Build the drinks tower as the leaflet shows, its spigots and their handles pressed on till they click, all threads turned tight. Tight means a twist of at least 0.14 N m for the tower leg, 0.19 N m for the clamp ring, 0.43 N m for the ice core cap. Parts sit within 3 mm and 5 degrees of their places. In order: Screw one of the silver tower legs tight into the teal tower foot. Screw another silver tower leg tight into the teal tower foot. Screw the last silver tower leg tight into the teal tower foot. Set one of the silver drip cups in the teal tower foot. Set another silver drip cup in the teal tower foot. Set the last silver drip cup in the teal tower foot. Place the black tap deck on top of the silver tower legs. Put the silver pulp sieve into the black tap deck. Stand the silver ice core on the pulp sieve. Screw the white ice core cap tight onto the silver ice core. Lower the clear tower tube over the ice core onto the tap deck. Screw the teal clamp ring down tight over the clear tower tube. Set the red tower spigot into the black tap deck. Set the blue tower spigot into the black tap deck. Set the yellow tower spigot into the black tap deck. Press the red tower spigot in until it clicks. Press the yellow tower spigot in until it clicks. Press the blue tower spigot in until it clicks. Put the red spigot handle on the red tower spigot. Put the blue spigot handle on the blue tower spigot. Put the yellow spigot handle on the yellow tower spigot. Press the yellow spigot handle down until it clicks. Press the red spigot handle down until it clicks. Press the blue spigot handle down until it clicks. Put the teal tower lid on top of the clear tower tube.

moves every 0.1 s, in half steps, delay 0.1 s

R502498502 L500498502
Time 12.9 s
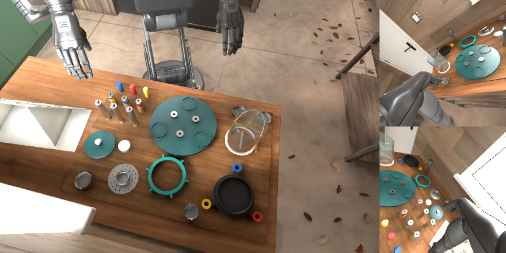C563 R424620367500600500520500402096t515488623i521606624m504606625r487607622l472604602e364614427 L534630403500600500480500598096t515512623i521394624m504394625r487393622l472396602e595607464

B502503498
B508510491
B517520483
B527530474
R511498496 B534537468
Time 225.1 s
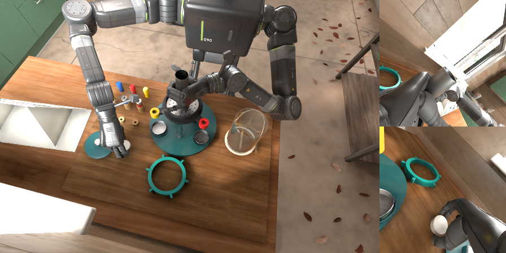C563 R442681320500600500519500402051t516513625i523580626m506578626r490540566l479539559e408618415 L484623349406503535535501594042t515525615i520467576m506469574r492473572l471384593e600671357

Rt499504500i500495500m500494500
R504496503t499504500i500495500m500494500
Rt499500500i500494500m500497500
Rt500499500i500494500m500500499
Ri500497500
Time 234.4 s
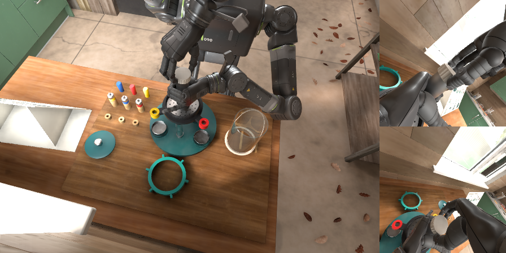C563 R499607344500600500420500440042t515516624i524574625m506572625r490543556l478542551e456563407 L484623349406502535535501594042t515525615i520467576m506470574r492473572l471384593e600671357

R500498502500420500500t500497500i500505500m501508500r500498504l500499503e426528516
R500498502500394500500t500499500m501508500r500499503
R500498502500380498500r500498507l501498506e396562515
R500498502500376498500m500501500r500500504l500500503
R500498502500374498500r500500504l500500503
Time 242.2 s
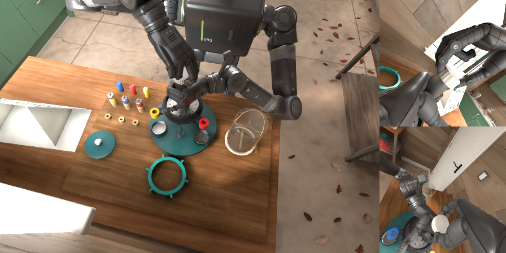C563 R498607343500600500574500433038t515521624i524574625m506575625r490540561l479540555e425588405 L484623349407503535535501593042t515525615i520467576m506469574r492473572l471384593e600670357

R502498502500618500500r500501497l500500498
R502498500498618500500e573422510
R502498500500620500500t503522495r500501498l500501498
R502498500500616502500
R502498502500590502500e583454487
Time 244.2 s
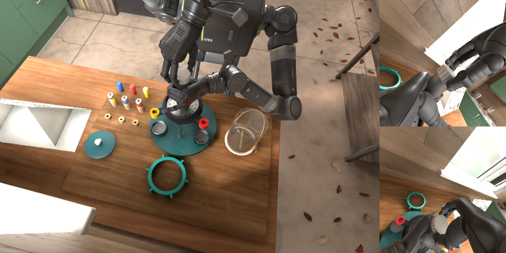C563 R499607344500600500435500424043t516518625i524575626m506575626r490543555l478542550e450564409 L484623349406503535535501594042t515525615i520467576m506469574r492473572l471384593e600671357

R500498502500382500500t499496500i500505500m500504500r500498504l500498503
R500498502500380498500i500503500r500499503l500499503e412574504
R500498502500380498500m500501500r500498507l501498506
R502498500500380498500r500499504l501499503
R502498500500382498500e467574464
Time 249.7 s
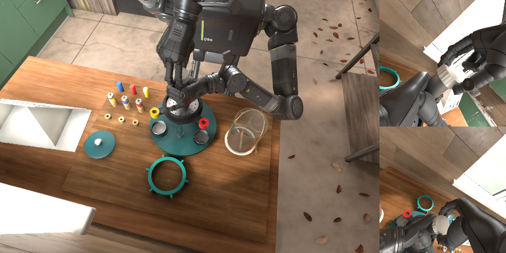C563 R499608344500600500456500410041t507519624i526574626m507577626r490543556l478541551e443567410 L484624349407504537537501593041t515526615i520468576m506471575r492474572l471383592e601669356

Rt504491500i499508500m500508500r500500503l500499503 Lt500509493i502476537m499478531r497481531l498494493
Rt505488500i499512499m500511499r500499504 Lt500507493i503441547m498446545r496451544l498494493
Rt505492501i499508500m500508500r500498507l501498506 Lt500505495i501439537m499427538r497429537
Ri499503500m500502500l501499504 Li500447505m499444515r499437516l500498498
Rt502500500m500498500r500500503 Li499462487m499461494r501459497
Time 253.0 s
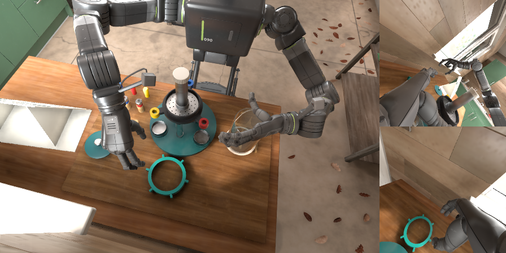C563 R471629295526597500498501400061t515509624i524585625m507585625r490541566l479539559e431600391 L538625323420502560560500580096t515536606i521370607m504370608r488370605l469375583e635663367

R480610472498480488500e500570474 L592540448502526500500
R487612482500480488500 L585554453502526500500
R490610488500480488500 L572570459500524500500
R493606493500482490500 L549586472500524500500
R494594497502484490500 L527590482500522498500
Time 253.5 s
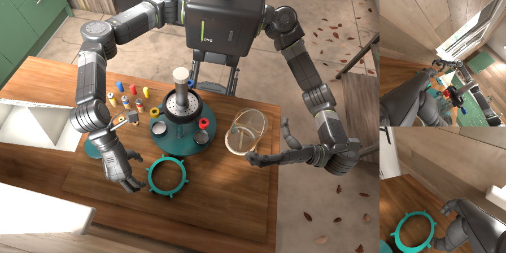C563 R467656287535594506515500401061t515509624i524585625m507585625r490541566l479539559e431618385 L561636311435500576576501565096t515536606i521370607m504370608r488370605l469375583e630662362

R498574500501488492500 L511576494500518498500
R500548502501492494500 L502548500500512500500
R499524504 L499522504
hold
hold
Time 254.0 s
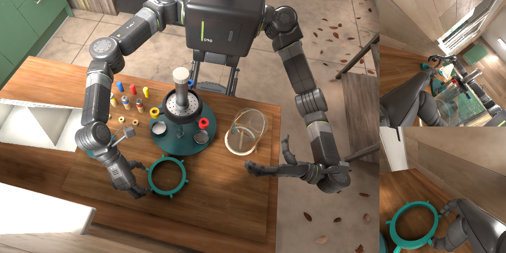C563 R466673286540591510524500403061t515509624i524585625m507585625r490541566l479539559e434630383 L566652309445499583583500555096t515536606i521370607m504370608r488370605l469375583e622663359

hold
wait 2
L498498502
L496498501
hold
hold
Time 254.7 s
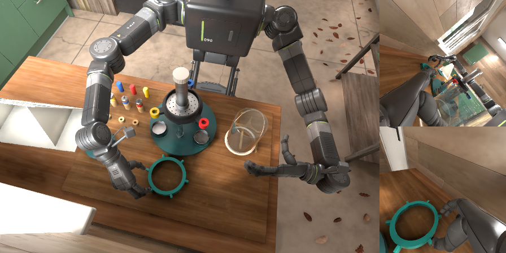C563 R466673287540591510524500403061t515509624i524585625m507585625r490541566l479539559e434630383 L565652309445500583583500555096t515536606i521370607m504370608r488370605l469375583e622663358

hold
L491496519t500498502i500502502m500502502r500502502l501502503
L480496535t500495505i500505505m500505505r500505504l502504505e523518520
L472498548r500505504l502504505
L472498550i500505504m500506504r500505504l501504505
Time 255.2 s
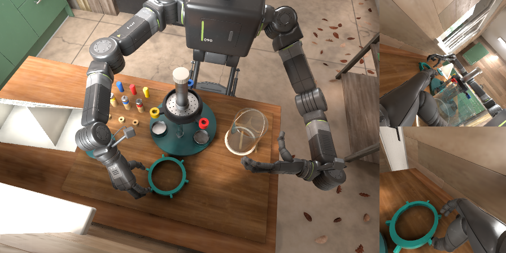C563 R466673286540591510524500403061t515509624i524585625m507585625r490541566l479539559e434630383 L563652311445500583583500555096t515534608i521372609m504372611r488372607l470377586e624665360

L472498550t500497502i500506504m500506504r500504504l501505505
L472496548t500497502i500506504m500506504r500504504l501505505
L473498542i500505504m500505504r500505504l501504504
L478498535t500497502i500504503m500504503r500506504l500504504
L488498522i500504503m500505503r500506504l500505504
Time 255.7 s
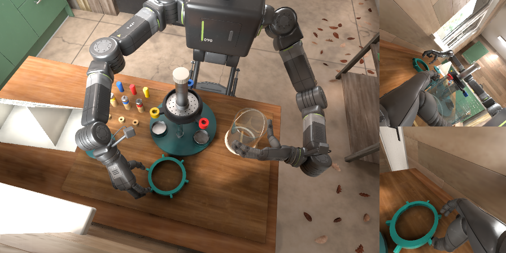C563 R466673287540591510524500403061t515509624i524585625m507585625r490541566l479539559e434630383 L556652323445500583583500555096t515529613i521382616m504382618r488380614l472385594e629670367

Li500505503m500505503r500505503l500505504
Lt500498501i500505503m500505503r500505503l500504503
L500498502t500498501i500505503m500504503r500505503l500504503
Lt500496503i500504503m500504503r500504503l500504503
Lt500496503i500504503m500505503r500504503l500506504
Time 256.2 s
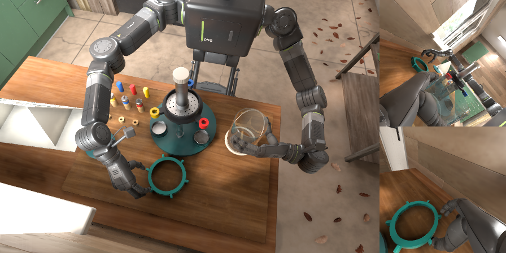C563 R466673287540591510524500403061t515509624i524585625m507585625r490541566l479539559e434630383 L555652325445500583583500555096t515525615i521389621m504389623r488389619l472392600e630672369

Lt500496503i500504502m500505502r500505502l500505503
Lt500495502i500501500m500506501r500506501l500504502
Lt500496502m500505500r500506500
Lt500495503m500505500r500506500
Lt500498501i500501500m500501500r500503500l500499500
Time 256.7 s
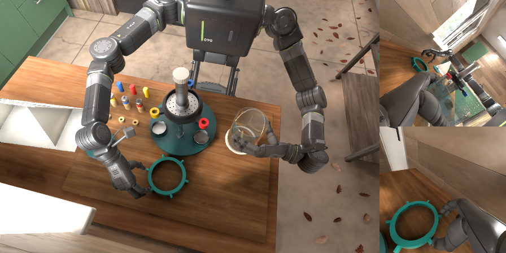C563 R466673287540591510524500403061t515509624i524585625m507585625r490541566l479539559e434630383 L555652325445500583583500555096t515519619i521391622m504396625r488396621l472399604e630672369

Lt500495502i500504502m500501501l500501501
Lt500489503i500506503m500503501r500502501
Lt500486504i500507503m500505501r500503501
Lt499488503i500507502
Lt498490502i500509502m500506500
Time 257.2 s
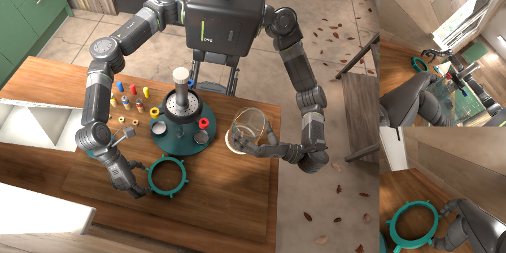C563 R466673287540591510524500403061t515509624i524585625m507585625r490541566l479539559e434630383 L555652325445500583583500555096t516516621i521392623m504396625r488396621l472399604e630672369

Li500507502
L500490502t497490502r500504501
L500462502
L498428502
L497400504
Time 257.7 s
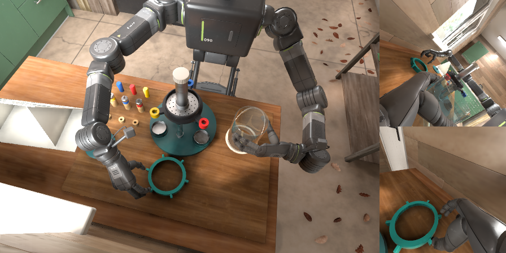C563 R466673286540591510524500403061t515509624i524585625m507585625r490541566l479539559e434630383 L555648325445500583583500555096t515515621i521394624m504396625r488396621l472399604e630671368

L495386503e501454472
L495376503
L491374503t498491501m500507501
L487374504
L483376505
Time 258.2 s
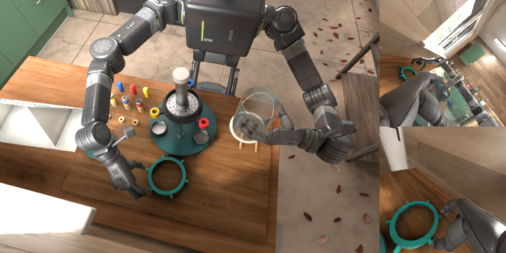C563 R466673287540591510524500403061t515509624i524585625m507585625r490541566l479539559e434630383 L553621325445500583583500555096t515515621i521394624m504396625r488396621l472399604e630660362

L474380508500500502500
L462382510e467438464
L443394513
L428404517
L416412521t497492502m501507501r501505501l501502501
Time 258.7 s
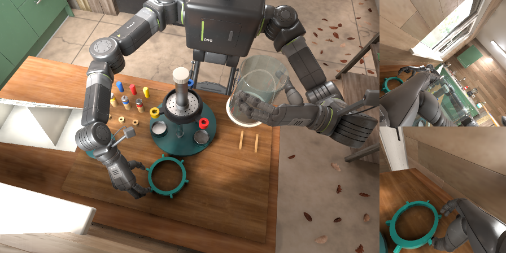C563 R466673287540591510524500403061t515509624i524585625m507585625r490541566l479539559e434630383 L544594326445500584584501555096t515515621i521394624m504396625r487396621l472399604e623646353

L413412524
L412412528
L416414531
L415418535500498502500t499491502i500504501m500505501r500504501l500502501e441440486
L413424538e441442490
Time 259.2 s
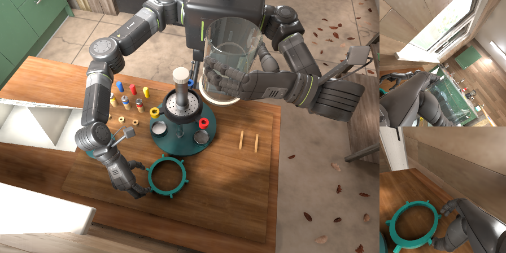C563 R466673287540591510524500403061t515509624i524585625m507585625r490541566l479539559e434630383 L523573331445500584584501555096t514516621i521395624m504397625r488397621l472399604e608633346

L408438544e440450494
L407458548e438464496
L420496544e456494499
L437534536e474526498
L467576519e500562500
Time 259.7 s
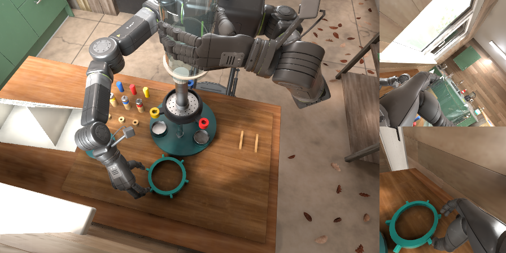C563 R466673287540591510524500403061t515509624i524585625m507585625r490541566l479539559e434629383 L503564340445500583583502555096t514516621i521395624m504396626r487396621l472399604e595623344

L489604508e516582503
L502616502e527590508
L506618503e526588512
L504614503e522584516
L502606502t500492501m501507500l499501500e517576517
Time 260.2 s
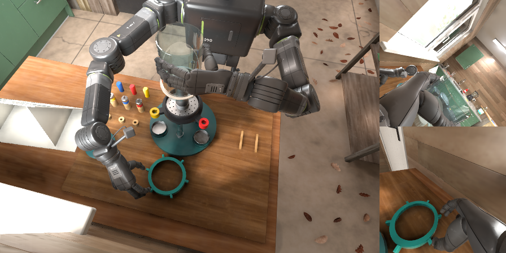C563 R466673287540591510524500403061t515509624i524585625m507585625r490541566l479539559e434629383 L498587342444499583583502556096t514516621i521395624m504396626r487396621l472399604e598640345

L502586502e514560516
L502558502r501505501l499497498e508540513
L502530502t499493502l500495497e503520507
Ll501494497e500508502
L502498502
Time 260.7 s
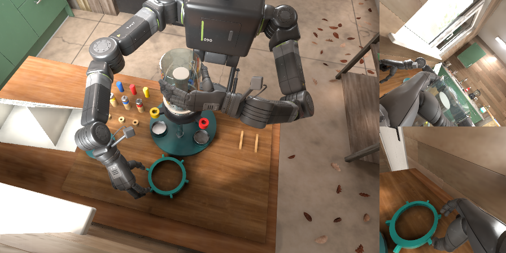C563 R466673287540591510524500403061t515509624i524585625m507585625r490541566l479539559e434629383 L498607342444499583583502556096t515516621i521394624m504396625r488397621l471396602e601653349

hold
Lm500506501l500502501
hold
L504496503
L506496503l500499499
hold
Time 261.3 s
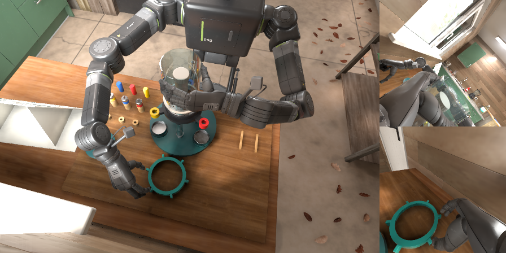C563 R466673287540591510524500403061t515509624i524585625m507585625r490541566l479539559e434630383 L499607342444500583583502556096t515516621i521395624m504396625r488397621l472395602e601653349

hold
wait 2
L501500504502500500500
L503504505502500498500
L503508505
L502508502
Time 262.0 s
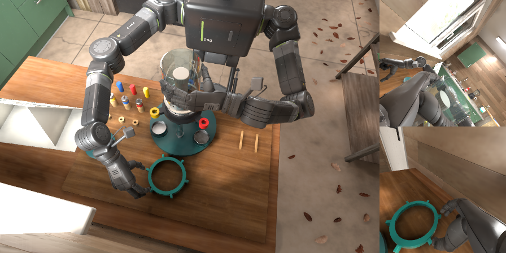C563 R466673287540591510524500403061t515509624i524585625m507585625r490541566l479539559e434630383 L499607343444499583583500556096t515516621i521395624m504396625r488397621l472394601e602654349

L502510502
L502508502
L502508502
L502506502
L502508502
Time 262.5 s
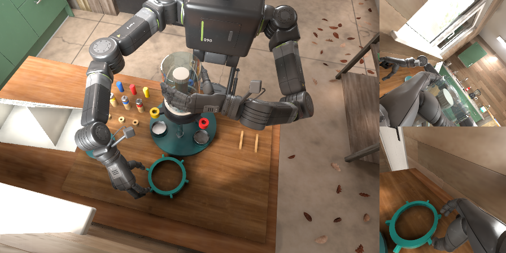C563 R466673287540591510524500403061t515509624i524585625m507585625r490541566l479539559e434630383 L499610343444499583583500556096t515516621i521394624m504396625r488396621l472394601e603656350

L502508502
L502508502
L502506502
hold
hold
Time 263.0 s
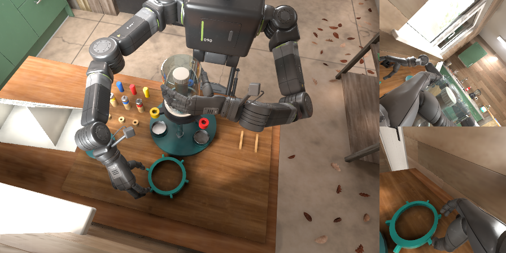C563 R466673287540591510524500403061t515509624i524585625m507585625r490541566l479539559e434630383 L499612343444499583583501556096t515516621i521394624m504396625r488396621l472394601e603657350

L502500502
Ri499501500m500498499
Rt500495501i498507501m499485494
Rt500487501i495514500m498467478
Rt500482499i493517498m499465461
Rt501485498i494512498m501476459
Rm501491473
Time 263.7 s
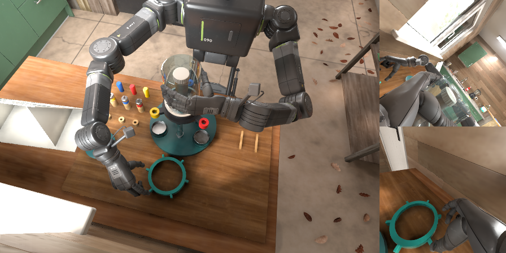C563 R466673287540591510524500403064t515496625i519599625m505552602r490541566l479539559e434630383 L499612343444499583583501556096t516516621i521394624m504396625r488396621l472394601e603657350

Ri499502499m501499489
Rt500499500m501500496
hold
hold
hold
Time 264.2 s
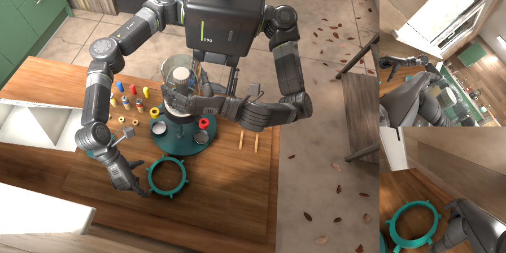C563 R466673287540591510524500403072t515487623i515605623m507544575r490541566l479539559e434630383 L499612343444499583583501556096t516516621i521394624m504396625r488396621l472394601e603657350

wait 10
Lt497492501m501507501r500506502
hold
hold
Lr500505501
L502500502
hold
hold
hold
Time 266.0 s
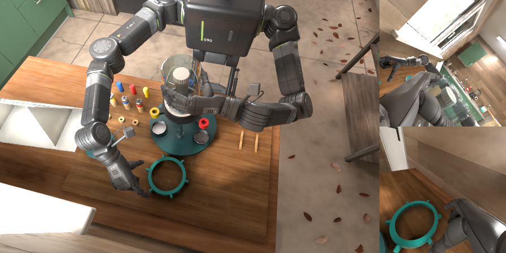C563 R466673287540591510524500403072t515488623i515606623m507544574r490541566l479539559e434630383 L499612343444499583583501556096t516515621i522394624m505396625r488396622l472394601e603657350

hold
hold
hold
L502498502
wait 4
R509516506t500507501i500488502 Lt499496501i499503501m500504501r500503501
R517534507 L502500502t500499500i500501500m500501500r500501500
R521544508t500508501i500490501 Lt500501500i500499500m500499500r500499500l500499499
R517534505i500494500 Lt500501499i500498499m500498500r500498500l500498499
R512522504i500499500 L504500501t499502499i500498499m500498500r500498500l500497498
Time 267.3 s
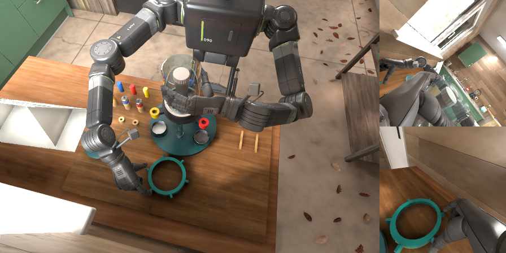C563 R468677287540591510524500403061t515493624i515595625m507544574r490541566l479539559e433632383 L499612343444499583583501556096t516516621i522393623m505395625r489395622l472394601e603657350

Rt499503501i500493501 L507498495t499502498i500498498m500497499r500497499l500497498
Rt499513502i500482501m500500497r500500497l500500498 L521498471t498505497i500494496m500491494r500491495l500495496
Rt500525503i501472499 L537496445498500500500t500504498i500494496m499491494r499490494
Rt500529502i501472498m500500497r500500497l501500497 L560496421491496494500t500502499l500497498
Rt500530501i502472497m500500497r500500497 L577492413480492487500i499497499
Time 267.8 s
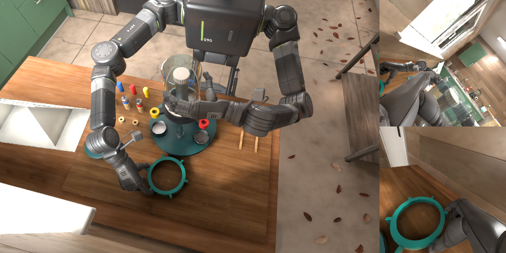C563 R470681287540591510524500403054t516497626i515589626m507544572r490541564l479539558e434634383 L502613338444499583583500556096t515521618i522387619m505386621r488386617l472388596e603657350

Rm500500497r500500497l501501498 L600486431463486476500
Rt500528501i502471497m500500497r500500497l500500498 L620480459451484466500t500501500e587420500
Rm500500497r500500497l500500498 L632476487444480458500
L633474504445480454500
Rm500500497r500501497l500501498 L632476512447478453500
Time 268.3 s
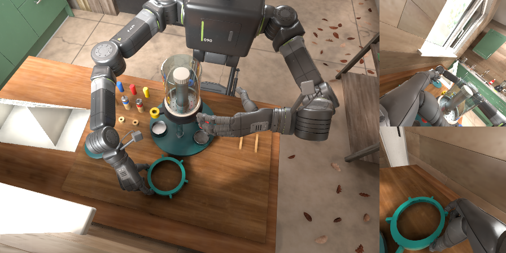C563 R470681287540591510524500403052t516499626i515589626m507544567r490541560l479540554e433634383 L527611323440536571576501565096t515522618i521384618m504384619r488383615l472387596e619642350

L632476512449478451500
Rm500500497l500501498 L632478514450480447500
L630478513452480446500
Rm500501498r499501499l500501499 L628478513454480444500e558438544
L624480512456480444500
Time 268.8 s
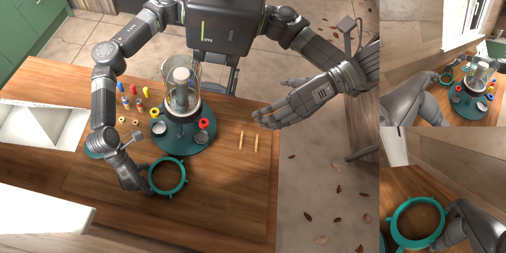C563 R470681287540591510524500403052t516499626i515589626m507544563r490541557l479541552e434634383 L560608325456582536563500577096t515522618i521384618m504384619r488383615l472387596e640625360

L617480513460480445500
L606484511466482450500
L582488509474486459500e525470531
L558492507483492469500e524476528
L530494505491496482500e513482518
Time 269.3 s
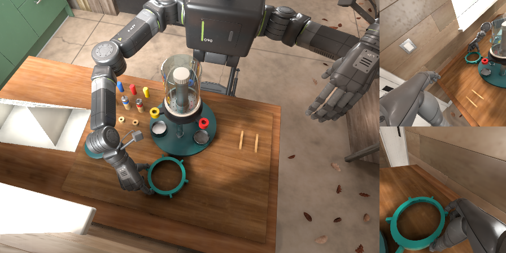C563 R470681287540591510524500403053t516499626i515589626m507545562r490542556l478542551e434634383 L588605327492600504550501587096t515523618i521384618m504384619r488383615l472387596e650616370

hold
hold
hold
hold
hold
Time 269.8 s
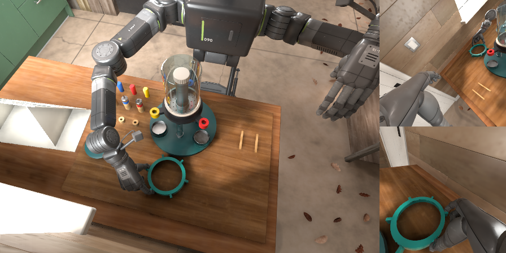C563 R470681287540591510524500403053t516499626i515589626m507545562r490542556l478542551e434634383 L592605327500600500549500587096t515522618i521384618m504384619r488383615l472387596e652613373

hold
L495498503
hold
L495498503
hold
L498498502
hold
R499482504
R499450504
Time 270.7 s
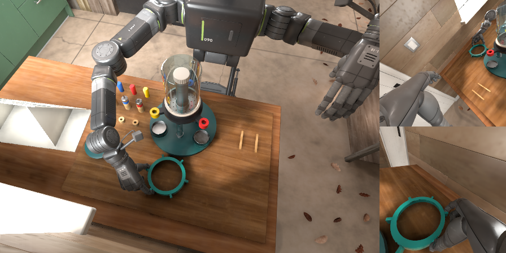C563 R470681287540591510524500403053t516499626i515589626m507545562r490542556l478542551e434634383 L592605327500600500549500587096t515522618i521384618m504384619r488383615l472387596e651613372

R497414504498496500500
R495390507498492500500e503446496
R492380513500488500500
R489376516500486500500
R484378524500482500500
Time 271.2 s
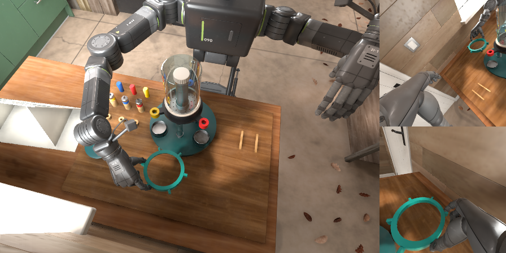C563 R469662288539591511528500404053t515499626i515589626m507545562r490542556l478542551e433624383 L592605327500600500549500587096t515522618i521384618m504384619r488383615l472387596e651613372

R474384532500482500500
R464390545500480498500
R454402559500482498500e487452520
R443420574502482500500
R435438585502482500500
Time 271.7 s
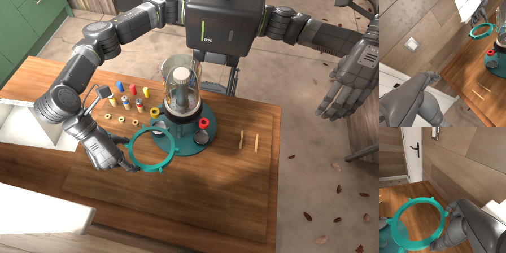C563 R462636297537591517542500409053t515499626i515589626m507545562r490542556l478542551e434613385 L592605327500600500549500587096t515522618i521384618m504384619r488383615l472387596e651614372

R438446591500480500500
R444444594500480500500
R458434596502482500500
R475422593502482500500
R496414585502482500500
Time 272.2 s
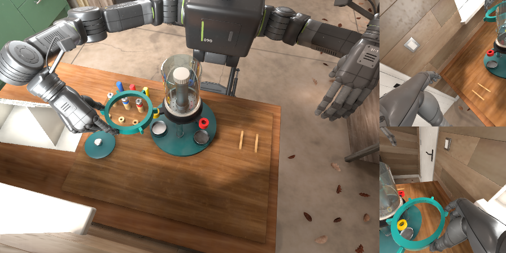C563 R448621318533592522555500417053t515499626i515589626m507545562r490542556l478542551e422608396 L592605327500600500549500587096t515522618i521384618m504384619r488383615l472387596e651614372

R514406575500480500500e500458524
R532404566502482498500
R547402556502482500500
R566406541502482500500
R583414526500482500500
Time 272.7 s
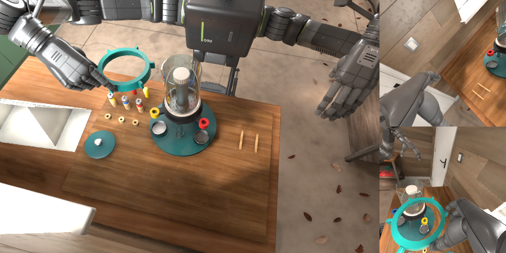C563 R451599335529592528567501426053t515499626i515589626m507545562r490542556l478542551e422598402 L592605327500600500549500587096t515522618i521384618m504384619r488383615l472387596e651614372

R598428506500480500500
R606446487500482500500e570458455
R612466472502482500500e583460449
R613484466500482498500
R601514468500482498500
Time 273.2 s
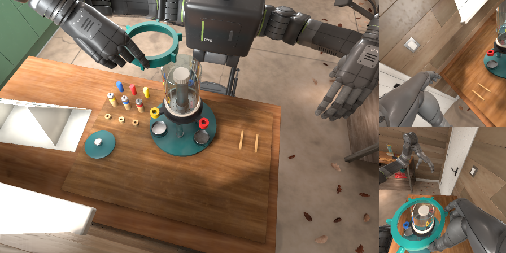C563 R474584336524592532578501437053t515499626i515589626m507545562r490542556l478542551e436588394 L592605327500600500549500587096t515522618i521384618m504384619r488383615l472387596e651613372

R580544473500484498500
R549564484500488500500t502526501r500501499
R523562494500490500500
R506542503
R499520504
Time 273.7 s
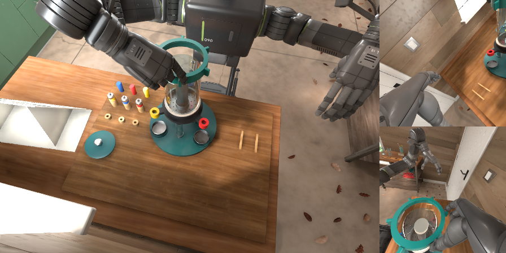C563 R491594331520592535585502448053t515499626i515589626m507545562r490543556l478542551e443593386 L592605327500600500549500587096t515522618i521384618m504384619r488383615l472387596e651613372

hold
hold
hold
hold
hold
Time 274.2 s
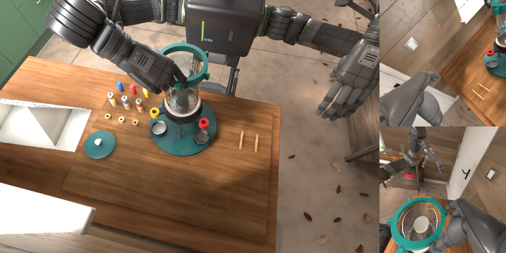C563 R491597331520592535585502448053t515499626i515589626m507545562r490543556l478542551e442595386 L592605327500600500549500587096t515522618i521384618m504384619r488383615l472387596e651613372

R495496503
hold
R495496503
R497498504
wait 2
R497500504500500498500
R497506504503500496500
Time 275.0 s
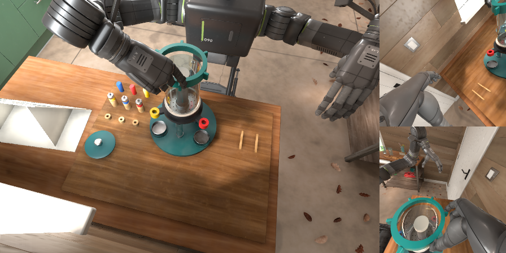C563 R491596331520592535585502448053t515499626i515589626m507545562r490543556l478542551e441594386 L592605327500600500549500587096t515522618i521384618m504384619r488383615l472387596e651613372

R497510504505500495500
R499510504
R499508504e496502501
R499508504
R499508504
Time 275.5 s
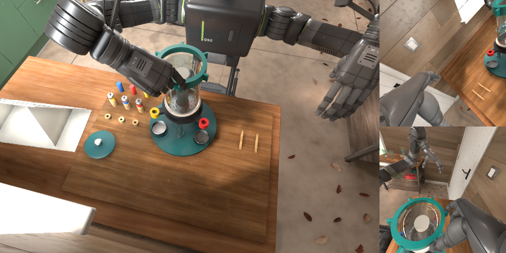C563 R491599331522590537585501448053t515499626i515589626m507545562r490543556l478542551e440596386 L592605327500600500549500587096t515522618i521384618m504384619r488383615l472387596e651614372

R497508504
R498510502
R498510502
R500510502
R497508504
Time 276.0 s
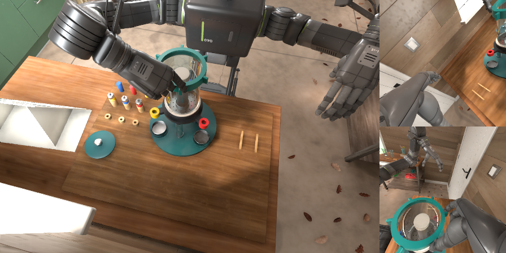C563 R491601331522590537586501448053t515499626i515589626m507545562r490543556l478542551e438598387 L592605327500600500549500587096t515522618i521384618m504384619r488383615l472387596e651614372

R497508504
hold
hold
hold
R499528504
